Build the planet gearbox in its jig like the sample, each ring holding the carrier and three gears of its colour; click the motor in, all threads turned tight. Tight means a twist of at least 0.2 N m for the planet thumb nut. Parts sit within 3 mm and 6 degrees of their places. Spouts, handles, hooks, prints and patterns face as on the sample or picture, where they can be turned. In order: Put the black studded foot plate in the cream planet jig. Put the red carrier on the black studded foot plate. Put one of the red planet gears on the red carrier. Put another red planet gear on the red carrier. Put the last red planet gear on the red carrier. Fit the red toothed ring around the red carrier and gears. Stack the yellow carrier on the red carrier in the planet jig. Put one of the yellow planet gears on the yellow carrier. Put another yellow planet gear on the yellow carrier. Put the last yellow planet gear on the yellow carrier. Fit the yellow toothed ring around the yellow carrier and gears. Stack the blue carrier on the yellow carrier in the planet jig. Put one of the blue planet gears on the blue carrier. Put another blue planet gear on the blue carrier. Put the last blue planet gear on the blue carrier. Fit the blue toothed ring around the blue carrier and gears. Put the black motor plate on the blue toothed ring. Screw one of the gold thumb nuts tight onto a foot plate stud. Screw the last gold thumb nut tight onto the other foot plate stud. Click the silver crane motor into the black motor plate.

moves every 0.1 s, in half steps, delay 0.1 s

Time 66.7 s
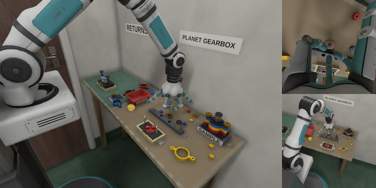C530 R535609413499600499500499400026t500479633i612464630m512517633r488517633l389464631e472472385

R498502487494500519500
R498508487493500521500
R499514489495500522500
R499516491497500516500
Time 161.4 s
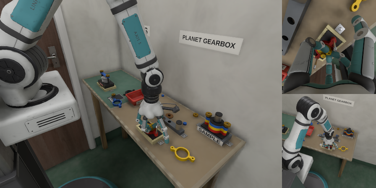C530 R508612377500600500407500464011t500487632i589471645m508510632r492511632l400467640e463458367

R499508497
R498506499
hold
hold
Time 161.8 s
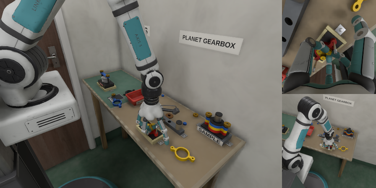C530 R508614377500600500407500464011t500487632i589471645m508511633r492511632l400467640e465460368

Rt500504497m497496497r502496498
R499498497t500502499m499499499r501499499
Rt500499500m501500500r500501500
R499496497m501500500
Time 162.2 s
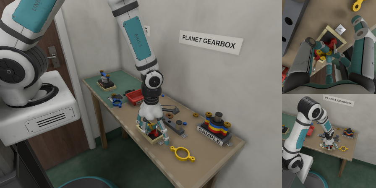C530 R508614377500600500407500464012t500486632i589471645m508511633r492511632l400467640e464460368

Rm501501500r499501500
Rt500499500
Rt500497499i503499499m502503499r498502499l498500499
Rt500493500i510497495m504506500r496504500l495498496
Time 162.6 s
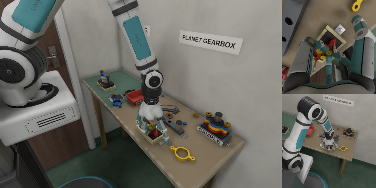C530 R508614376500600500407500464015t500485632i589471645m509512633r491513633l400467640e464459368

Rt500495500i513496493m503505500l492497493
Ri513496492m502503500
Ri512496491r499502500l494498495
R498490499t500496501i510497492m502503500r497504500l496499497
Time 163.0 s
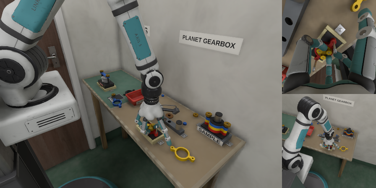C530 R508614376500600500407500464025t500479632i601467639m512517633r488516633l397466637e464459368

R499478497t500492501i508498494m504506500r496506500l495499496
R499466497500498500500t500490500m506508500r494508500l492498493
R501460496500494500500t500489504i503499498m507509504r493509504
R507470492500480500500t500490507m507510508r493510508l496499497
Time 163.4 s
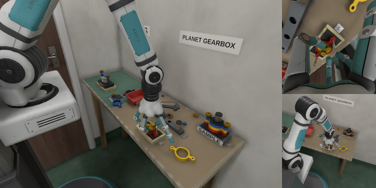C530 R508609376500600500407500463042t500471633i612464630m517523633r483523633l391465633e461457367

R513484485500468500500t500489510m506509510r494509510l497499497
R524494476500466500500t500493508m505507508r495507508
R534498467500472500500
R540500460r499501502
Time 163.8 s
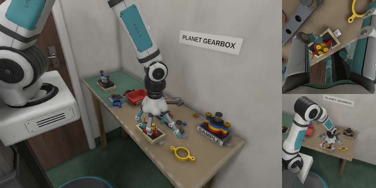C530 R512606373500600500417500444067t500459644i612464630m524534643r476534643l388464630e459455365

R543498459500496500500
R543498457
R543498457t500499500
R543500457
